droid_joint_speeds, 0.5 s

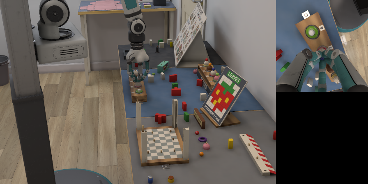R joints 6 29 137 0 14 -92, 402 -36 75, 0 0 -100, 7 100 0, 9, tips 0 -11 146, 11 -4 146, 8 10 146, -7 11 146, -12 -4 145. Torso joints 751. Base. Camera -121 -1567 756, 29 86 -42, 94 -33 -3

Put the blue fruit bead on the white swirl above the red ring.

[0.00, -0.02, 0.00, 0.00, 0.02, 0.00, 1.00, 0.000, -0.004, 0.004, 0.006, 0.000, 0.008, 0.002, 0.006, 0.007, -0.004, 0.004, 0.007, -0.006, -0.002, 0.007, 0.000, 0.000, 0.000, 0.000]
